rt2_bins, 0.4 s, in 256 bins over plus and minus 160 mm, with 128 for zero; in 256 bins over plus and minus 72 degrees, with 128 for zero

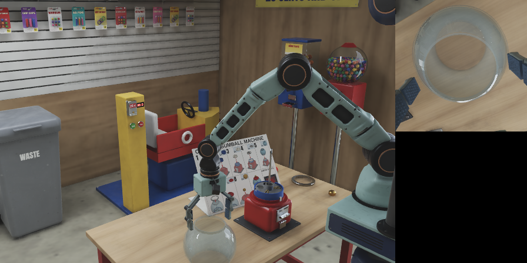R 442 315 898, 0 0 -100, 21 98 0, 136. Base. Camera -409 1074 1604, 73 -61 -31, -64 -77 0

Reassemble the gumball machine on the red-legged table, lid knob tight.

0 128 128 129 128 128 128 73 128 128 128
